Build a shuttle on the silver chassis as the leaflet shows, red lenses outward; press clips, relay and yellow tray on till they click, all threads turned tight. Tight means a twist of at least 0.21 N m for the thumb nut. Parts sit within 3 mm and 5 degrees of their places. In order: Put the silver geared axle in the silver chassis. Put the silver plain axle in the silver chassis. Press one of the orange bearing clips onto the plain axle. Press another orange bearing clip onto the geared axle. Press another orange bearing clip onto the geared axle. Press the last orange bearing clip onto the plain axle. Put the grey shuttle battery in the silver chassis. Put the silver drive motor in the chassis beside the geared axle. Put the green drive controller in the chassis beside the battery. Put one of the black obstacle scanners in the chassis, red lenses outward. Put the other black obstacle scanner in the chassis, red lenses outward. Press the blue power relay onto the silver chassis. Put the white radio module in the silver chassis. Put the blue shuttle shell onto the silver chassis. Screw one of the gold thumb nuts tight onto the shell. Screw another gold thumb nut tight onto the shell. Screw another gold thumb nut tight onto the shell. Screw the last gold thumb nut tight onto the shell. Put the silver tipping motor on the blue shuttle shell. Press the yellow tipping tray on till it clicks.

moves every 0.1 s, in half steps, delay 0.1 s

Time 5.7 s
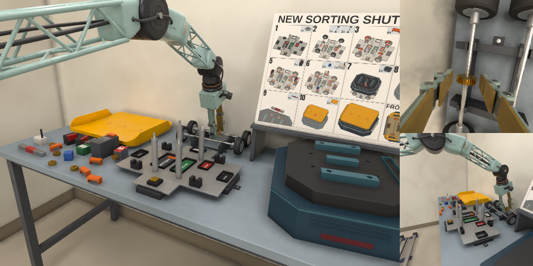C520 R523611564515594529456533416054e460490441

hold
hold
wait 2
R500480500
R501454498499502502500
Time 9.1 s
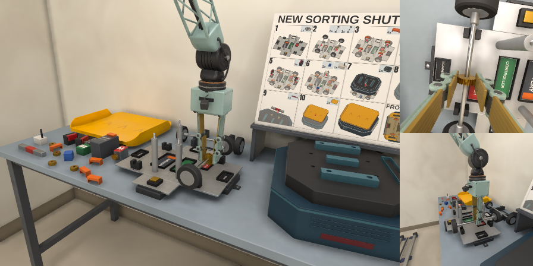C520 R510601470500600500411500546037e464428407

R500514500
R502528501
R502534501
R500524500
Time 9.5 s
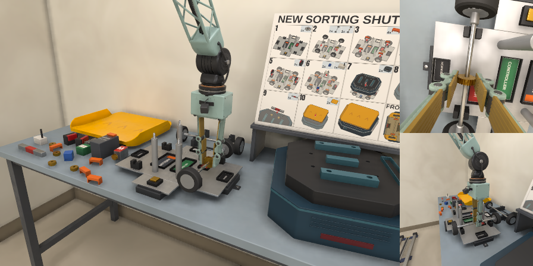C520 R510605470500600500411500546037e465430408

R500520500
R500516500
R500510500
hold
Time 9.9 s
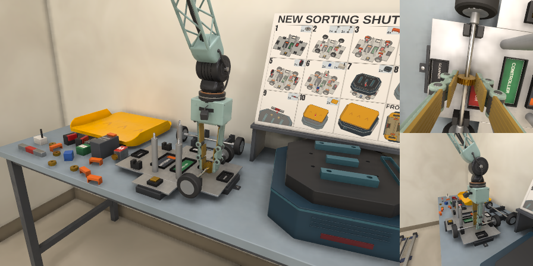C520 R510610470500600500411500546037e467433410

hold
R500502500500500500510
R500502500500500500508
hold
hold
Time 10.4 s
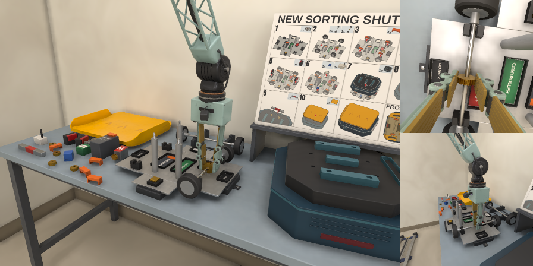C520 R510610470500600500411500546040e467433410

hold
hold
R500488500
R500466500
R500434500
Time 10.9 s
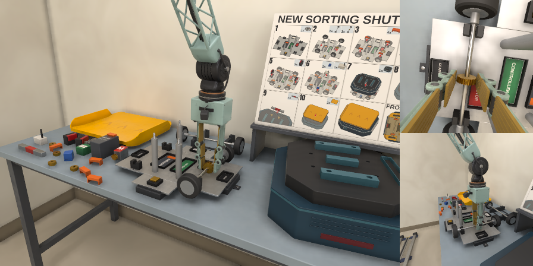C520 R510608470500600500411500546046e467433410

R500402500500502500500
R501384508500516500488
R501380523503538500500
R502398546503552500500
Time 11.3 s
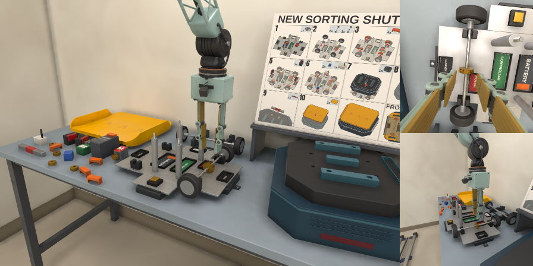C520 R510587471501600501415500553046e462422403

R502418566502554501500
R503448588502554501500
R504474611504556501500
R503498626506560499500
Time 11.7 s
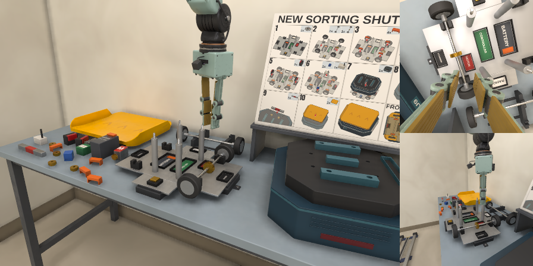C520 R511572486502600503443499582034e457418403

R506522632507562500500
R502538630510564500500
R504552624510564500500
R502564620512564501500
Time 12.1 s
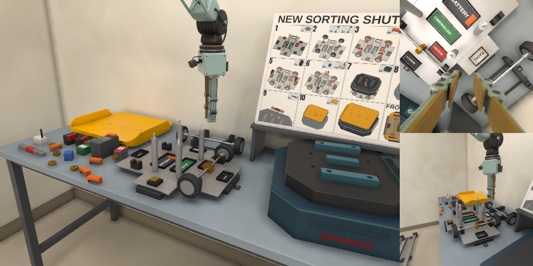C520 R511576513503600504486496599034e457434417

R505576617513562499500
R504584604513560499500
R503590588513558499500
R504584562513546499500
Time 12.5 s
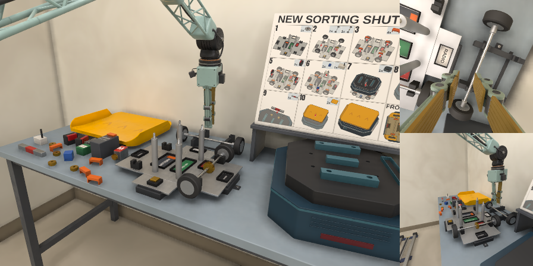C520 R512591535504600506530493595034e458459432

R501562536511524498500
R501534516510508497500
hold
hold
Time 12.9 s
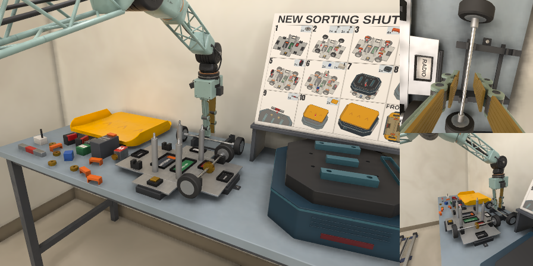C520 R512602542505599509546489588034e458472437

hold
R499502502
R499502502500500500500
R500504500
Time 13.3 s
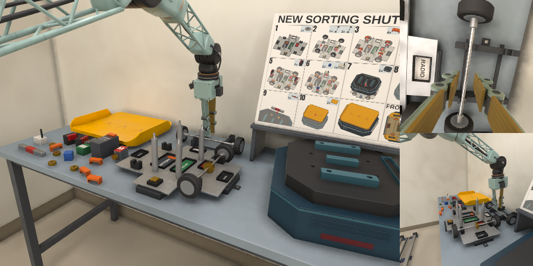C520 R512602542506599511545488588034e458471437

R502524501
R502546504
R503550507
R502536504
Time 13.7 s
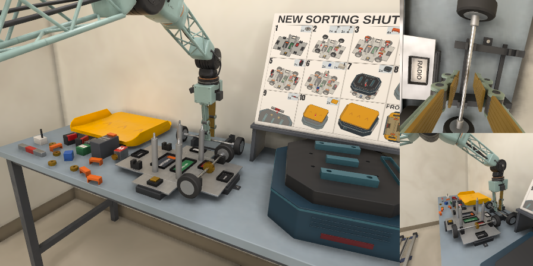C520 R513609542505599510546488588034e458475438

R502518501
hold
hold
R499498502500500500466
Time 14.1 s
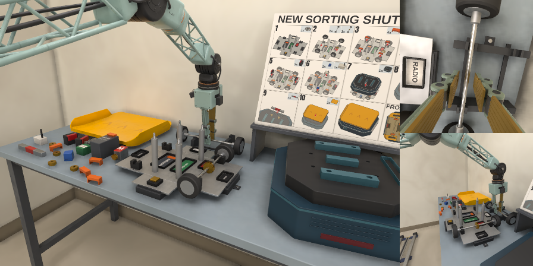C520 R513612543506599510546488588034e459478439

hold
hold
hold
hold
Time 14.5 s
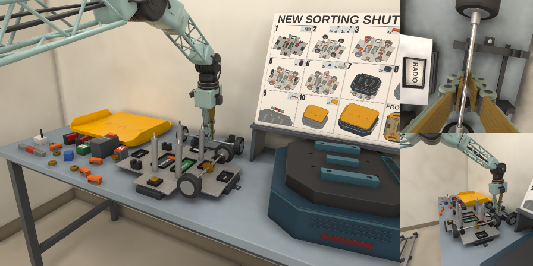C520 R513612543505599510546488588009e459479439

hold
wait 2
R500480500
R500458500
R495424496500494500500
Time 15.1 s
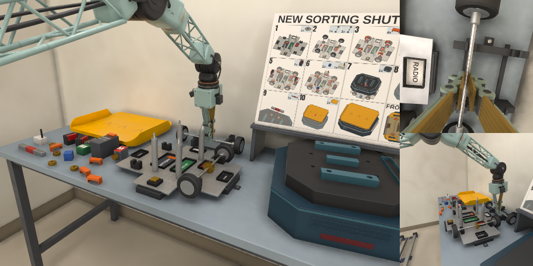C520 R513610543505599510546488588008e459478439

R489404492498484499500
R470396476494468498500
R451398462492456497500
R433410449491448499500
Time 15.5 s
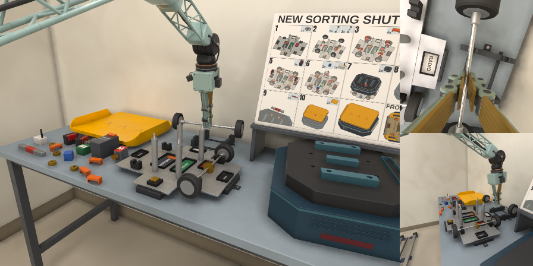C520 R509591540506599511529488595008e456463435

R422420441490446500500
R415434436490446500500
R409446432487446501500
R404460428487446501500
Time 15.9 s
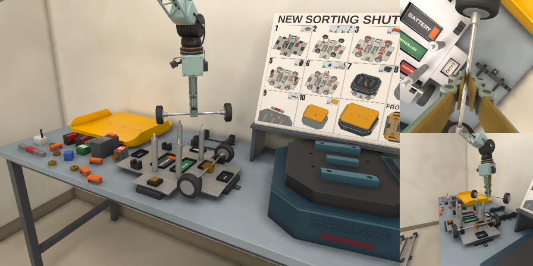C520 R492576527505599509489491599008e446439426

R402474424489446502500
R401494426490446503500
R405512427490446503500
R414538435488448503500
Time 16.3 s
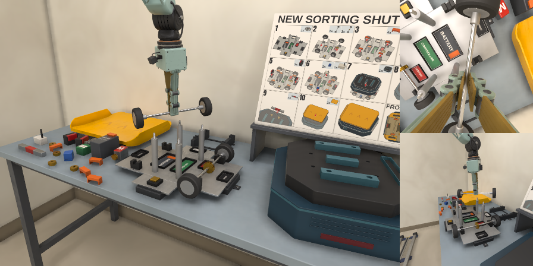C520 R472572512504600507450496587009e435421418

R423560442489450505500
R441582455490450503500
R456598466492450504500
R475592480495460504500
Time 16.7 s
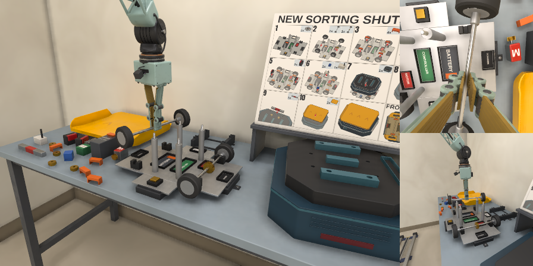C520 R457586501502600502421500561009e428419418

R488576489498472503500
R494546495499486502500
R498524499
R500504500500500500500
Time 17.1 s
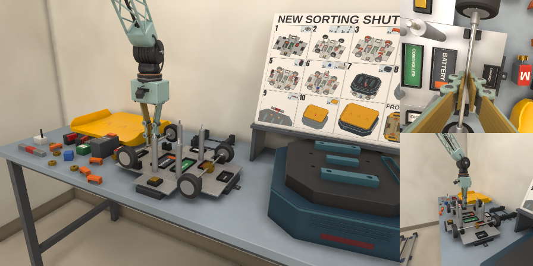C520 R455601499500600500411500546009e429427425

R500498500
hold
hold
R500514497
R501530498
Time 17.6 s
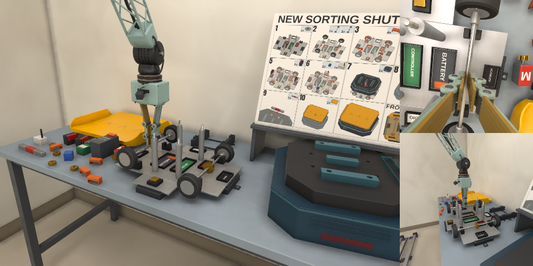C520 R455601499500600500411500546009e430428425

R500534500
R500526500
R500520500
R500518500
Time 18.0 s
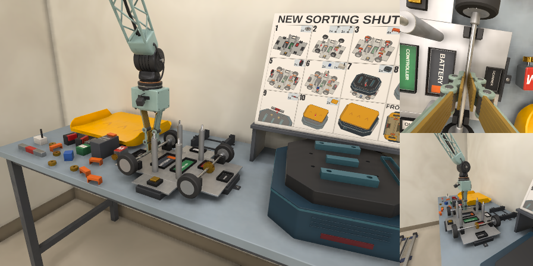C520 R455608499500600500411500546009e431432428

R498510499
hold
R500500500
hold
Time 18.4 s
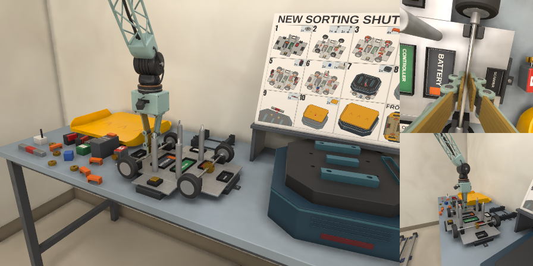C520 R455610499500600500411500546009e431434429

R500502500500500500513
hold
hold
hold
R500496500
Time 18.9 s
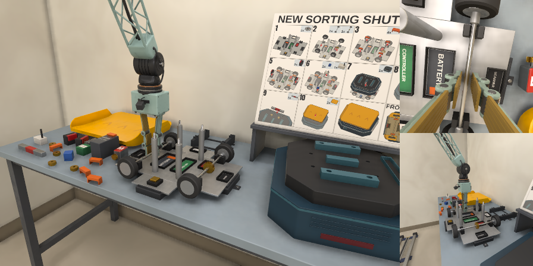C520 R455611499500600500411500546022e431434429

R500480500
R497460500
R483438500500496500500
R462428497500490500540
